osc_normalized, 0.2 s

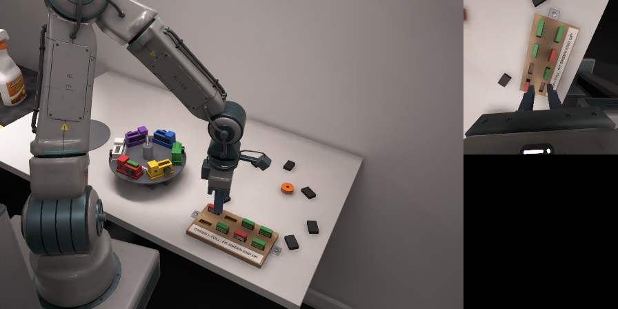R 314 -220 87, 0 1 -100, -99 -11 0, 25. Camera -363 -355 759, 78 14 -61, 23 -97 8

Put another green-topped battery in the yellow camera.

[-0.061, -0.062, -0.113, -0.005, -0.014, -0.353, 0.54]
